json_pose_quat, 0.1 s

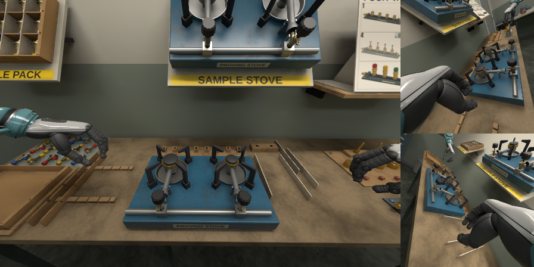R 408 -385 181, 17 19 -97, 65 72 26, 22, tips 15 28 124, 21 65 125, 4 66 126. L 488 294 182, -8 -30 -95, -69 70 -16, 22, tips 15 -28 125, 21 -65 126, 4 -65 126. Base. Head 0 33. Camera 212 0 437, 84 0 -54, 0 -100 0
{"right": {"position": [0.408, -0.385, 0.181], "rotation": [0.047, 0.356, 0.926, 0.121], "gripper": 0.022, "thumb": [0.015, 0.028, 0.124], "index": [0.021, 0.065, 0.125], "middle": [0.004, 0.066, 0.126]}, "left": {"position": [0.488, 0.294, 0.182], "rotation": [0.096, 0.364, -0.918, 0.124], "gripper": 0.022, "thumb": [0.015, -0.028, 0.125], "index": [0.021, -0.065, 0.126], "middle": [0.004, -0.065, 0.126]}, "base": [0.000, 0.000, 0.000], "head": [0.000, 0.571]}

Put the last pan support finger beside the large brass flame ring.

{"right": {"rotation": [0.047, 0.356, 0.926, 0.120], "gripper": 0.023, "middle": [0.004, 0.065, 0.125]}, "left": {"position": [0.453, 0.336, 0.183], "rotation": [0.033, 0.363, -0.923, 0.121]}, "head": [-0.002, 0.572]}
